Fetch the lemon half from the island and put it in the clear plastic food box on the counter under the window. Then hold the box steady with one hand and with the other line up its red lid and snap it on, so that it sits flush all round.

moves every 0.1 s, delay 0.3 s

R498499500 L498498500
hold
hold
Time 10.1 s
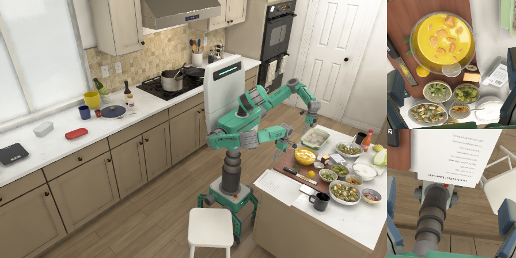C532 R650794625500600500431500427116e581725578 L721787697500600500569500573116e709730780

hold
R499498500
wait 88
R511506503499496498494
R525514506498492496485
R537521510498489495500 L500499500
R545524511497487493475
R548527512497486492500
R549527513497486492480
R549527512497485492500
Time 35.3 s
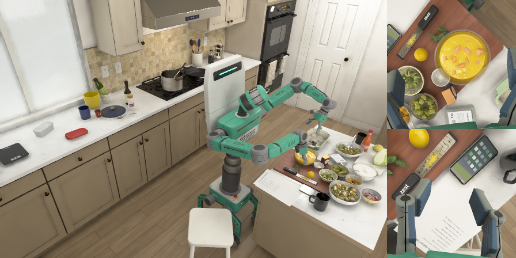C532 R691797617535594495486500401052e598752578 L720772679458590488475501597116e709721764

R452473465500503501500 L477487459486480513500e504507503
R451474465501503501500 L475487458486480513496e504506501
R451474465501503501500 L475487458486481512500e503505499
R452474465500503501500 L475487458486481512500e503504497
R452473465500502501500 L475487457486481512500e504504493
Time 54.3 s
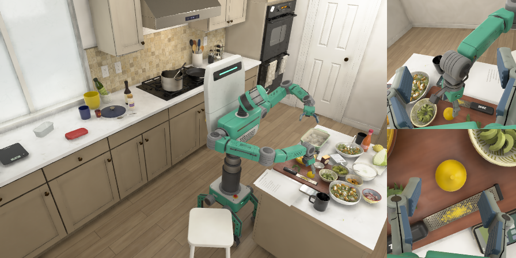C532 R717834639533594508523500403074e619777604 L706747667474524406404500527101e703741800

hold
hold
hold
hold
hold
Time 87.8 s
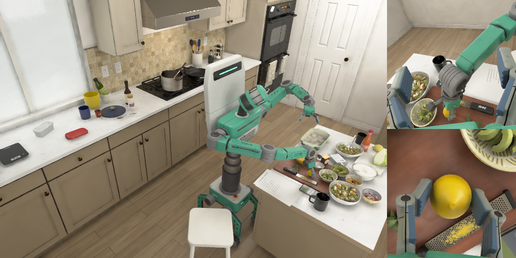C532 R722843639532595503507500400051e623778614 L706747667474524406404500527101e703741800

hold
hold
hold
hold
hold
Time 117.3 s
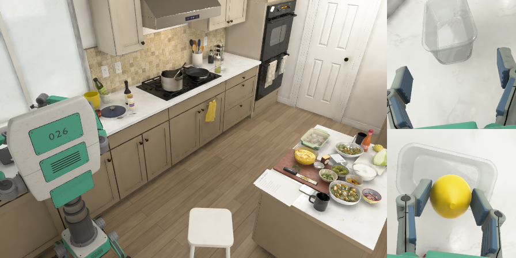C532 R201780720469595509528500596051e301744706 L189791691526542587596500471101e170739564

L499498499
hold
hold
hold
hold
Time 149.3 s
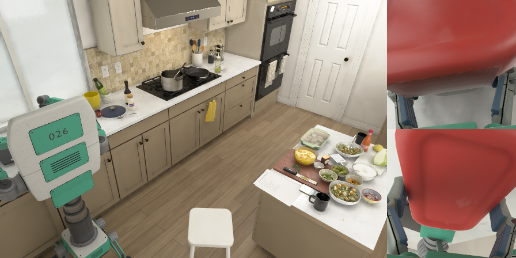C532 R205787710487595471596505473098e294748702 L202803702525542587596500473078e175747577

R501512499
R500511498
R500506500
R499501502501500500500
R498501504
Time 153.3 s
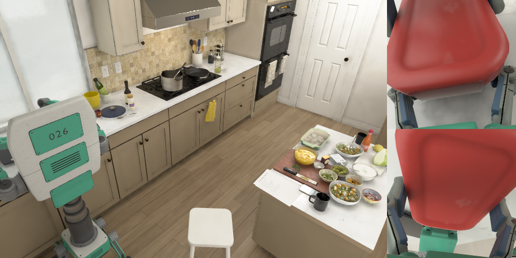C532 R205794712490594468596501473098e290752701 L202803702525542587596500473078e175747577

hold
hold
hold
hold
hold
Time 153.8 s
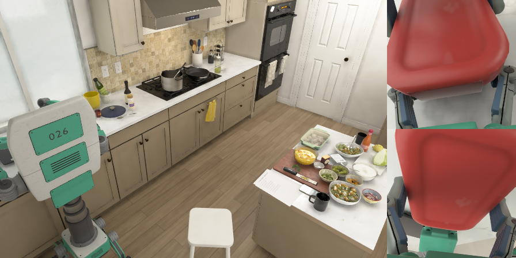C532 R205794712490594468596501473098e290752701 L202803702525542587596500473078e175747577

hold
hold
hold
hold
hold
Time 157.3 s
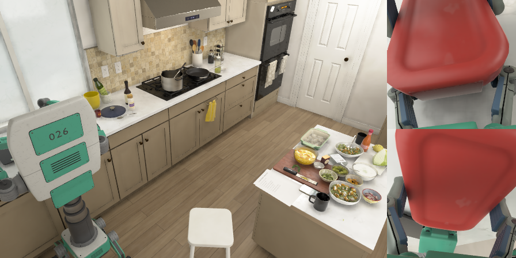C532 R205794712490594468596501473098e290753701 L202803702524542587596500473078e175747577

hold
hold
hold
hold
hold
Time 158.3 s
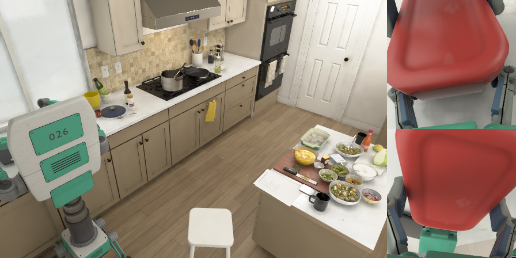C532 R205794712490594468596501473098e290753701 L202803702524542587596500473078e175747578

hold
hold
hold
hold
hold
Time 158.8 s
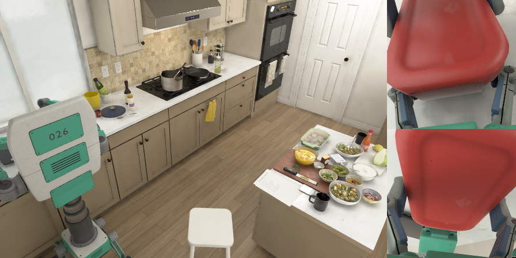C532 R205794712490594468596501473098e289753701 L202803702524542587596500473078e175747578

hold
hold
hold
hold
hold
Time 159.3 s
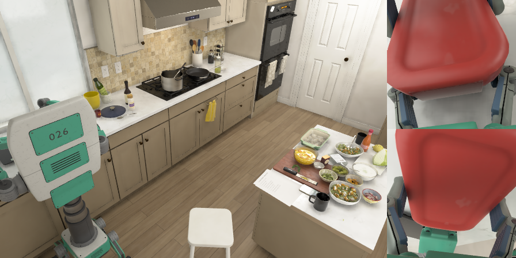C532 R205794712490594468596501473098e290753701 L202803702524542587596500473078e175747578

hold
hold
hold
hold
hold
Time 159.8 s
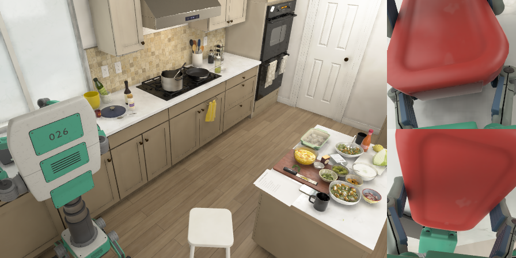C532 R205794712490594468596501473098e289753701 L202803702524542587596500473078e175747578

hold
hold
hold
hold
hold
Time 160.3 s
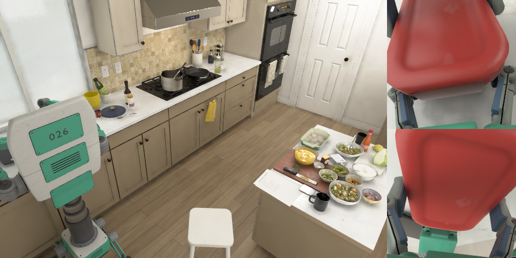C532 R205794712490594468596501473098e290753701 L202803702524542587596500473078e175747578

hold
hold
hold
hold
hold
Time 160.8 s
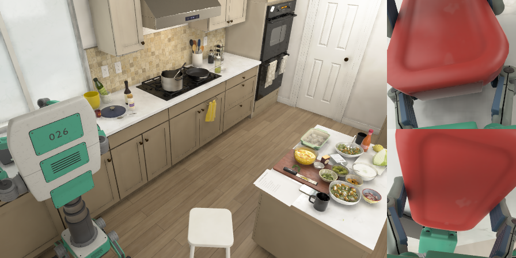C532 R205794712490594468596501473098e289753701 L202803702524542587596500473078e176747578

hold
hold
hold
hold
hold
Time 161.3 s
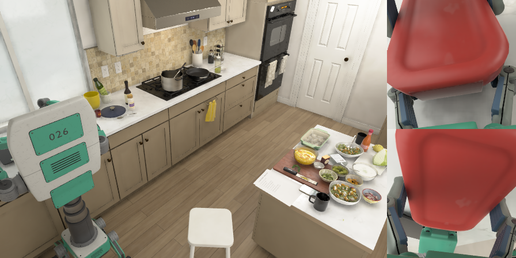C532 R205794712490594468596501473098e290753701 L202803702524542587596500473078e176747578

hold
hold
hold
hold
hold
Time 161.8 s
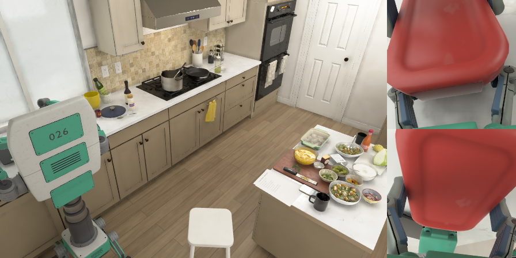C532 R205794712490594469596501473098e290753701 L202803702524542587596500473078e176747578

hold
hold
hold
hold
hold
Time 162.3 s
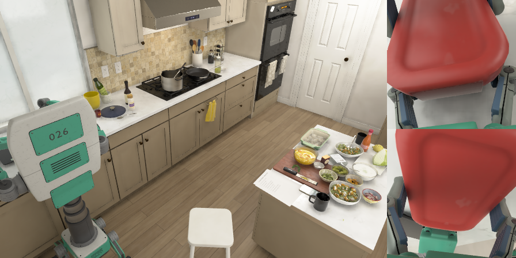C532 R205794712490594469596501473098e290753701 L202803702524542587596500473078e175747577

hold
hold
R500511498
R500508498
R500505498
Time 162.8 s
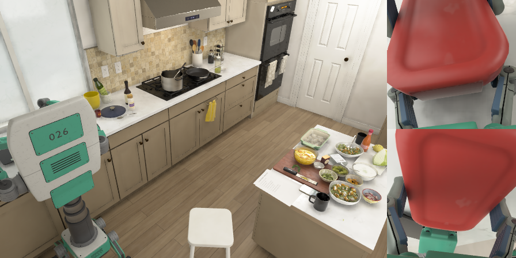C532 R205794712490594469596501473098e290753701 L202803702524542587596500473078e175747577

R500501499
R501498499
R501496499
R501495498499500500500
hold
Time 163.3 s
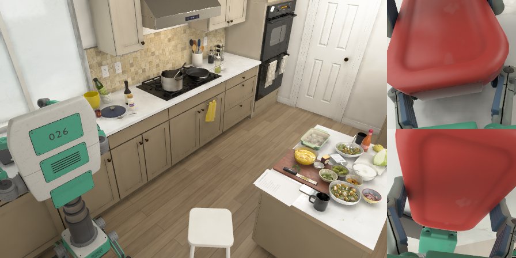C532 R205794712491594468596501473098e290753701 L202803702524542587596500473078e175747577

hold
hold
R501497498
hold
hold
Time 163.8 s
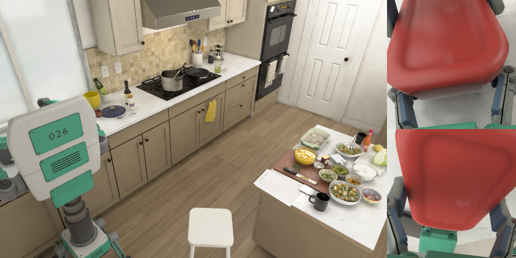C532 R205794712491594468596500473098e290752701 L202802702525542587596499473078e175746577

hold
hold
hold
hold
hold
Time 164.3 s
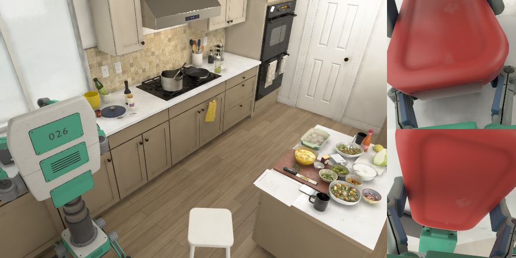C532 R205794712491594468596500473098e290752701 L202802702525542587596499473078e175746577

hold
hold
hold
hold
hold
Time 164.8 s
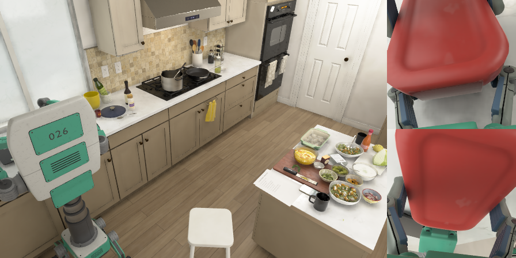C532 R205794712491594468596500473098e290752701 L202802702525542587596499473078e175746577

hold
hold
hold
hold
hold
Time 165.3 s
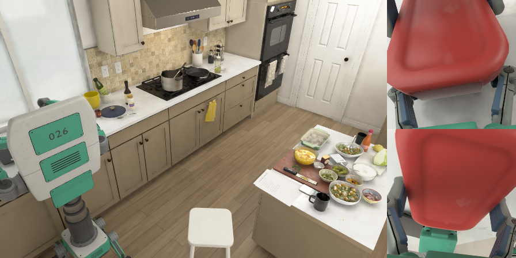C532 R205794712491594468596500473098e290752701 L202802702525542587596499473078e175746577

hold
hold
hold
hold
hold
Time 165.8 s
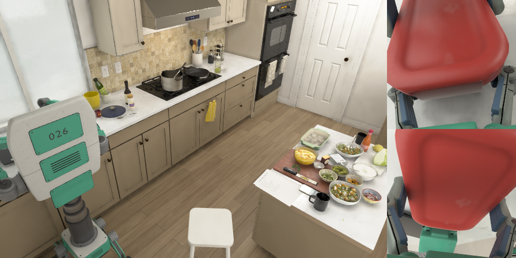C532 R205794712491594468596500473098e290752701 L202802702525542587596499473078e175747577

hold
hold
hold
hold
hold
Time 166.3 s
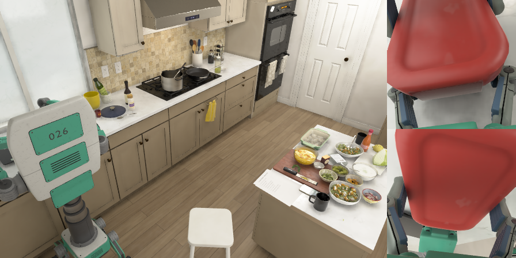C532 R205794712491594468596500473098e290752701 L202802702525542587596499473078e175747577

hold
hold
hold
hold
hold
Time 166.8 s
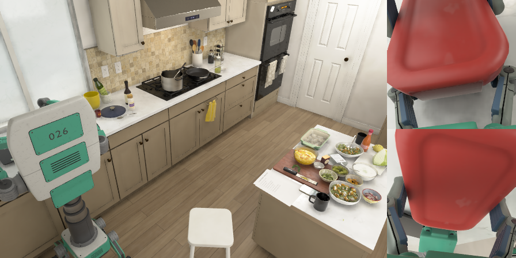C532 R205794712491594468596500473098e290752701 L202802702525542587596499473078e175747577

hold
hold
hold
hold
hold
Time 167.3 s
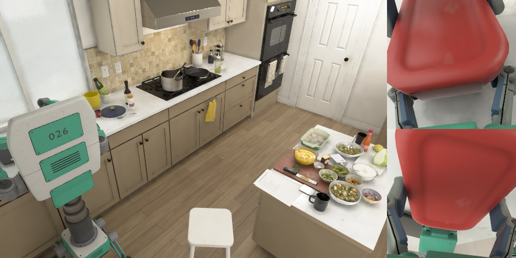C532 R205794712491594468596500473098e290752701 L202803702525542587596499473078e175747577

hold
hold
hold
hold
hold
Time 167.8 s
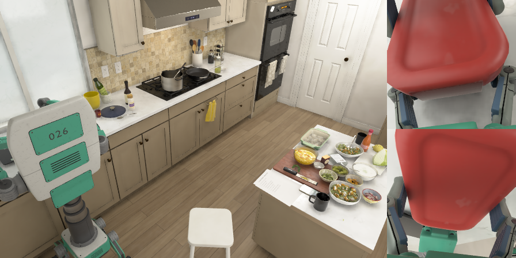C532 R205794712491594468596500473098e290752701 L202803702525542587596499473078e175747577

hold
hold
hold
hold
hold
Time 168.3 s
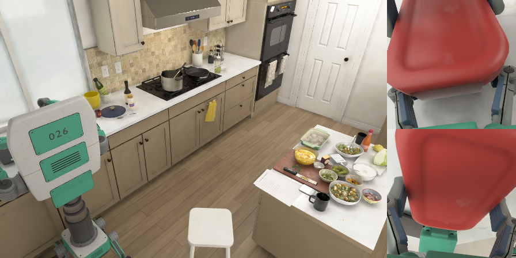C532 R205794712491594468596500473098e290752701 L202803702525542587596499473078e175747577

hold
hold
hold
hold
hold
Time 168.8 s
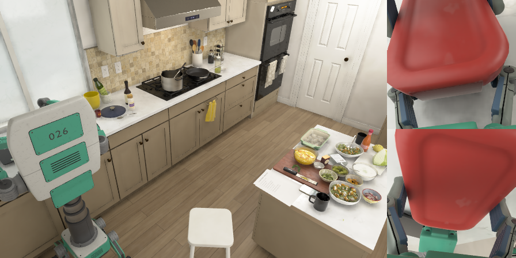C532 R205794712491594468596500473098e290752701 L202803702525542587596499473078e175747577

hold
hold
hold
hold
R501499498
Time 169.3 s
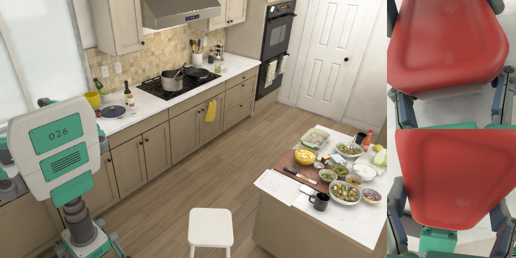C532 R205794712491594468596500473098e290752701 L202803702525542587596499473078e175747577

R501500498500500500515 L501500498500500501528
R501500498
hold
hold
L500498499
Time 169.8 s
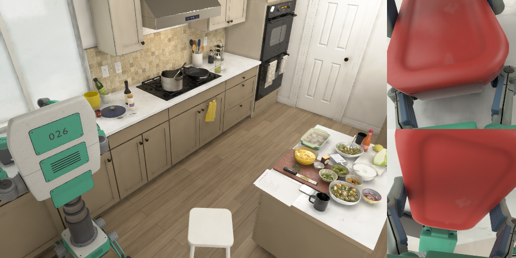C532 R205794712491594467596500473098e290752701 L202803702524542587596500473078e175747577

hold
R501496499 L499497497
R502483500 L498496490
R503467499 L495494481
R506458493 L492489471
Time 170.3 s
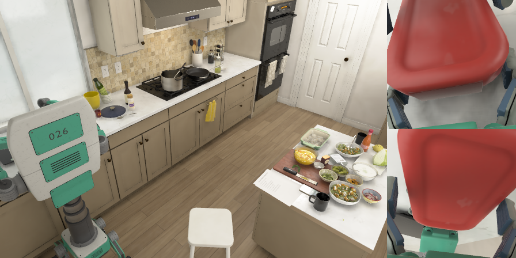C532 R205794712491594467596500473113e290753701 L202803702524542587596500473106e176746577

R511457487 L491482465
R515458484 L490473464
R516460482 L491467466
R511475487 L493468471
R504491495 L495475477
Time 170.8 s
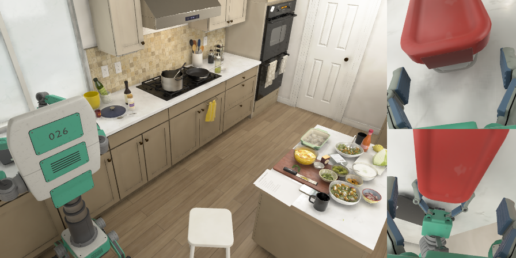C532 R207778710491594468596500473113e291745699 L199799691524542587596500473106e171741567

L497486488
L498495496
hold
hold
hold
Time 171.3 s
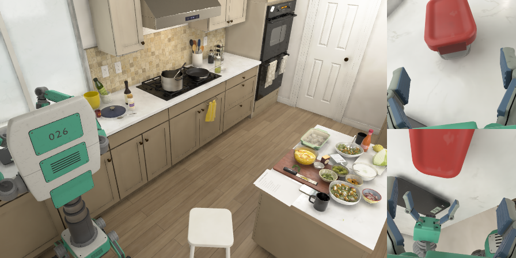C532 R211768706491594468596500473113e295739700 L196786678524542587596500473106e169730553

hold
R502499499
L502499500
R502499499
hold
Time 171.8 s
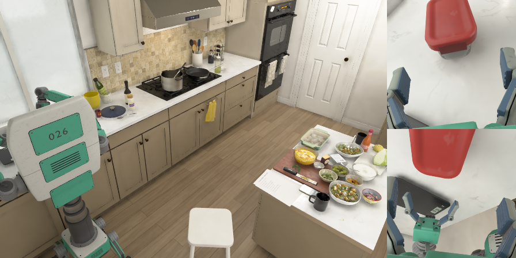C532 R211768706491594468596500473113e295740700 L195786678524542587596500473106e169730553

L501498499
hold
hold
hold
hold
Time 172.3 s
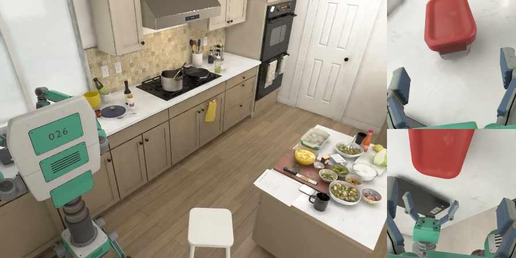C532 R211768706491594468596500473113e295740700 L195786678524542587596500473106e170730553

hold
hold
hold
hold
hold
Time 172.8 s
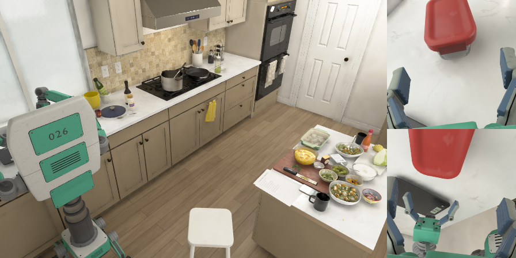C532 R211768706491594467596500473113e295740700 L196786678524542587596500473106e170730553

hold
hold
hold
hold
hold
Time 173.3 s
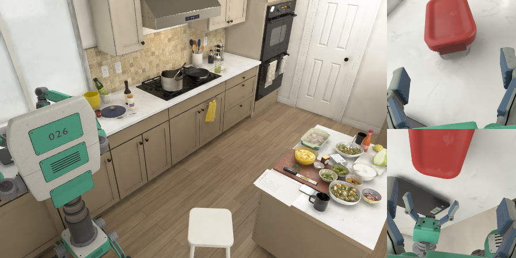C532 R211768706491594468596500473113e295740700 L196786678524542587596500473106e170730553

hold
hold
hold
hold
hold
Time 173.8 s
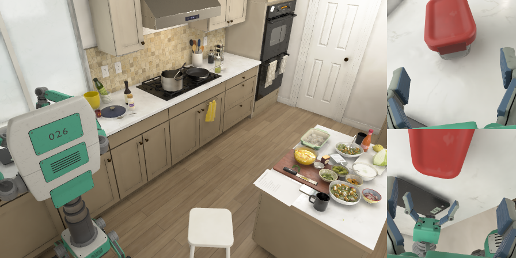C532 R211768706491594468596500473113e295740700 L196786678524542587596500473106e170730553

hold
hold
hold
hold
hold
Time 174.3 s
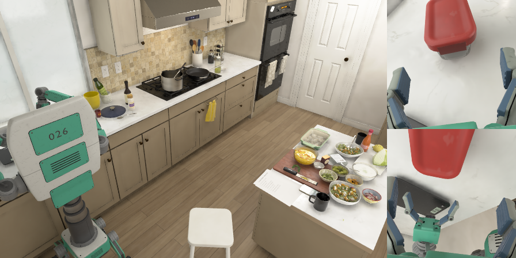C532 R211768706491594468596500473113e295740700 L196786678524542587596500473106e170730553

hold
hold
hold
hold
hold
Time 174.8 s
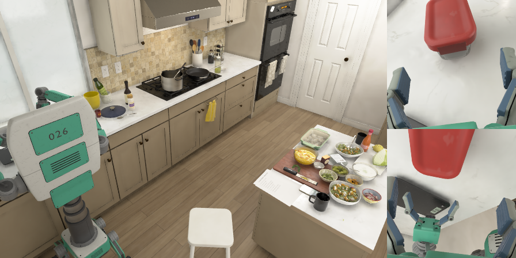C532 R211768706491594468596500473113e295740700 L196786678524542587596500473106e170730553

hold
hold
hold
hold
hold
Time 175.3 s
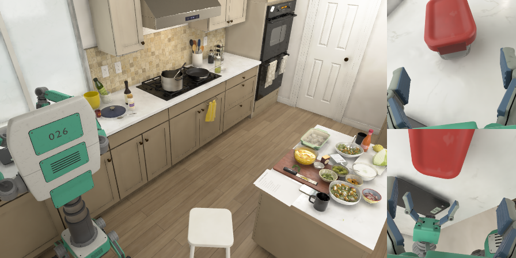C532 R211768706491594468596500473113e295740700 L196786678524542587596500473106e170730553

hold
hold
hold
hold
hold
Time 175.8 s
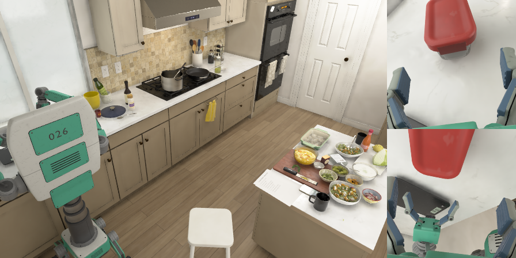C532 R211768706491594468596500473113e295740700 L196786678524542587596500473106e170730553

hold
hold
hold
hold
hold
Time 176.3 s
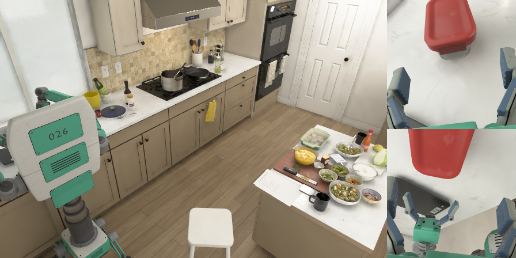C532 R211768706491594468596500473113e295740700 L196786678524542587596500473106e170730553

done
